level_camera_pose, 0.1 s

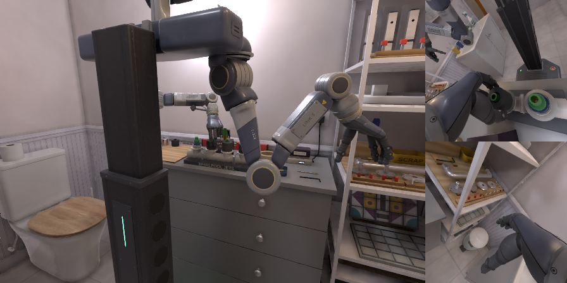R 426 201 603, -1 100 0, 100 1 2, 96, tips 15 -12 123, 21 106 124, 4 106 125, -13 107 122, -28 104 102. L -5 266 1089, 0 100 0, -16 0 99, 54, tips 16 -11 124, 23 -80 126, 6 -80 126, -10 -43 56, -22 -42 51. Base. Camera 388, 0 24 97, 100 1 0
R606550401499600500600501502096t500500500i500500500m500500500r500500500l500500500 L499567522500600500484500599054t500500500i500500500m500500500r500500500l500500500 B500500500

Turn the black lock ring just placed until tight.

L498567522500600500454500589059t500502500i500496500m500496500r500502506l501503504
